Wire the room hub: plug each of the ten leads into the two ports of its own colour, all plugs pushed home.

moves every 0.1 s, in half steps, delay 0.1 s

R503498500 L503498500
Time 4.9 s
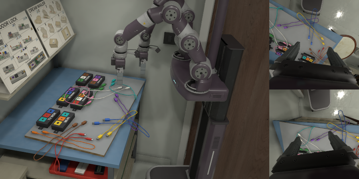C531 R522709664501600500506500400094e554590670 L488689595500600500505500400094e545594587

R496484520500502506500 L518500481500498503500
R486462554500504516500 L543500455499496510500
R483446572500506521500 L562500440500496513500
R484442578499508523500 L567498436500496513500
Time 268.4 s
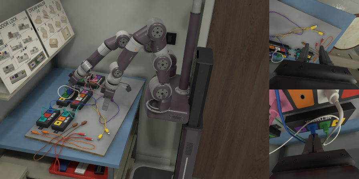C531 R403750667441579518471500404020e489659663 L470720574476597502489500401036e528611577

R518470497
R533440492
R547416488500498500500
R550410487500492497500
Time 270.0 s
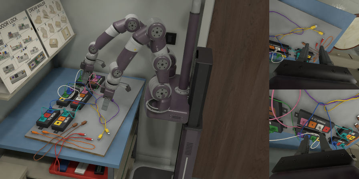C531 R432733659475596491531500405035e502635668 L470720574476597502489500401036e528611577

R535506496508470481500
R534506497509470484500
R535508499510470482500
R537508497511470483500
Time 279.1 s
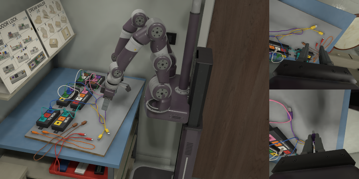C531 R479747654492597477593499464012e512627669 L470720575476597502489500401036e528611577

R489492517486534507500
R486492522492536506500
R484490525495536506500
R485490527496536505500
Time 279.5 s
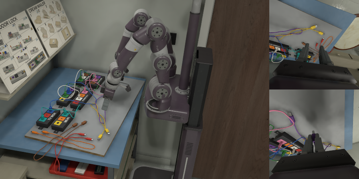C531 R476746658479593471581500442012e516628673 L470720575476597502489500401036e528611577

R485490530497536503500
R484490531497536503500
R484490531497536503500
R485490530497538503500
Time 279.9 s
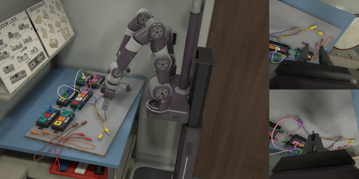C531 R472744664469592475562500422012e519628675 L470720575476597502489500401036e528611577

R485490530497538503500e509498502
R484490531499536504500e506498502
R484492531499536504500e507502501
R486490532499536504500e517504499 Le504502501
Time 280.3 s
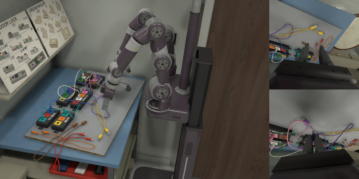C531 R468742671461591484538500407012e521627676 L470720575476597502489500401036e528611577

R486488532499536504500e521506497 Le500498500
R487490531500536503500
R487490531500538503500
R487490531499538504500
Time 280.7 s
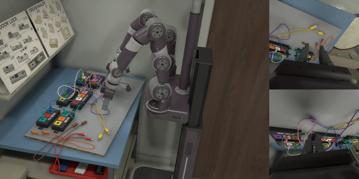C531 R464741678456590495511500401012e525628676 L470720575476597502489500401036e528611577

R487490531500536506500
R486488532502536504500
R487488534502536504500
R488490532502536504500
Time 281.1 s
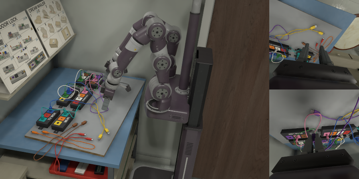C531 R461739685454588508482500402012e529632675 L470720575476597502489500401036e528611577

R487490531500536503500
R488490532500536503500e494508498
R488490532502538504500e488504498
R488490532503538505500e483504499
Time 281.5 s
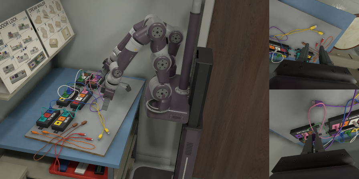C531 R458737692456587521456500410012e530635674 L470720575476597502489500401036e528611577

R490490531502536504500
R490490531503536503500
R490490531503536503500
R490490531503536503500
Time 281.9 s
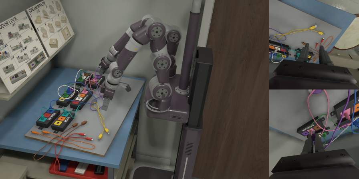C531 R455736699462585535432500427012e526636674 L470720575476597502489500401036e527611577

R491490532503538503500
R491490532503538503500
R491490532503536503500
R493492530503536503500
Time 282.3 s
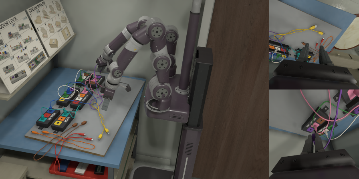C531 R453734706472584547414500449012e520639674 L470720575476597502489500401036e527611577

R493490530505536504500
R494490526504532501500
R497494516503520500500
hold
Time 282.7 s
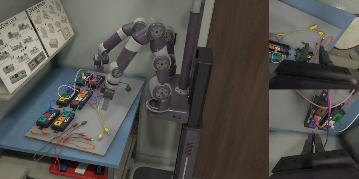C531 R451732712485582555403500474012e514642675 L470720575476597502489500401036e527611577

hold
hold
hold
hold
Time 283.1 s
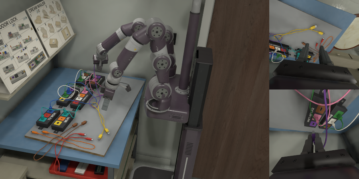C531 R450732713487582556403500477012e513642675 L470720575476597502489500401036e528611577

R500498500
R501498498
hold
hold
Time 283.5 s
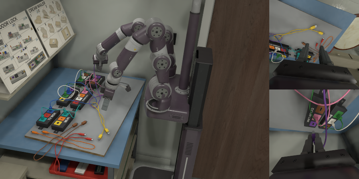C531 R450732713487582556403500477012e513642675 L470720575476597502489500401036e527611577

hold
R497496513502516501500
R494492526502532501500
R493490530504538501500
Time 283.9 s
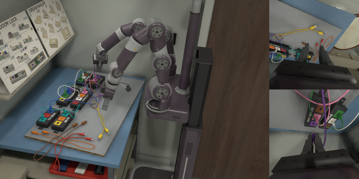C531 R450732714489582557402500481012e512643675 L470720574476597502489500401036e527611577

R494490529504538501500
R494494529504536501500
R494504526504534501500
R495534525504532498500
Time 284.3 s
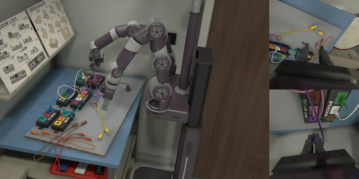C531 R448731720506580559401500510012e504649678 L470720575476597502489500401036e528611577

R496560520503526500500
R497560513502514501500
R500546503502504501500
R503526500
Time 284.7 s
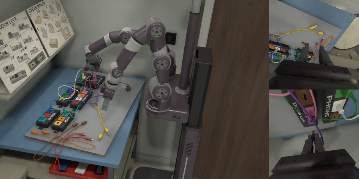C531 R446741724518579559404500529012e495660681 L470721575476597502489500401036e528611577

hold
hold
R501498498
hold
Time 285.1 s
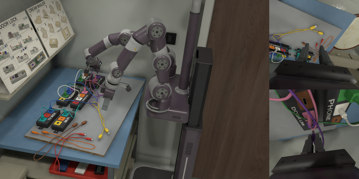C531 R447744724518579559404500529012e495662681 L470720575476597502489500401036e528611577

hold
hold
R498498506506500500490
R494498510510500498500
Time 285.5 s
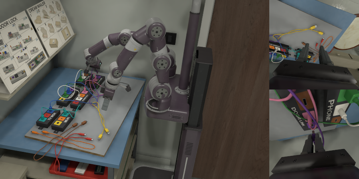C531 R446744724518578560404500529012e495662680 L470720575476597502489500401036e528611577

R495510506508500499500
R497522503
R502528501
R502526501500500500500
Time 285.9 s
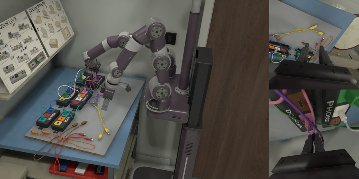C531 R445748726518575563404499529012e493666680 L470720575476597502489500401036e528611577

R503518500
R504506498e502510501
R512500492e507500498
R519498487e510492495
